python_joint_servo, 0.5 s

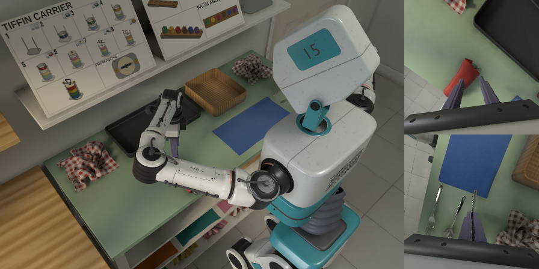R joints 96 67 -101 85 -87 84 -83, 481 -449 840, 1 0 -100, 98 18 1, 5. L joints 107 43 -107 99 101 -84 -80, 475 212 893, 0 0 -100, 73 -69 0, 44. Torso joints 293. Base. Camera -249 724 1942, 50 -45 -74, -66 -75 0
right.servo_j([1.675, 1.171, -1.769, 1.482, -1.525, 1.468, -1.442])
right.gripper.move(0.005)
left.servo_j([1.868, 0.754, -1.859, 1.726, 1.771, -1.458, -1.396])
left.gripper.move(0.044)
torso.move(0.293)
base.move(0.000, 0.000, 0.000)

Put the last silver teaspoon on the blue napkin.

right.servo_j([1.668, 1.193, -1.753, 1.661, -1.543, 1.479, -1.638])
right.gripper.move(0.004)
